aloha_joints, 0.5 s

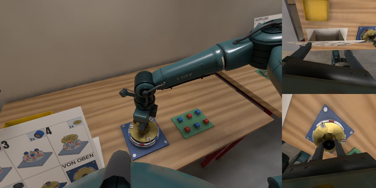R joints 97 22 -117 106 -90 65 -163, 397 -62 104, 0 0 -100, 91 -41 0, 35. L joints 117 73 -85 117 113 -113 51, 340 322 382, 0 -1 -100, 2 -100 1, 110. Torso joints 486. Base. Head -8 45. Camera 110 -11 566, 70 -10 -71, -14 -99 0
[2.042, 1.266, -1.476, 2.038, 1.974, -1.972, 0.882, 1.00, 1.698, 0.385, -2.041, 1.857, -1.573, 1.134, -2.848, 0.32, 0.486, 0.000, 0.000, 0.000, -0.136, 0.789]

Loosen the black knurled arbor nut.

[2.042, 1.266, -1.475, 2.038, 1.975, -1.972, 0.882, 1.00, 1.696, 0.385, -2.042, 1.856, -1.575, 1.133, -2.852, 0.45, 0.486, 0.000, 0.000, 0.000, -0.135, 0.789]
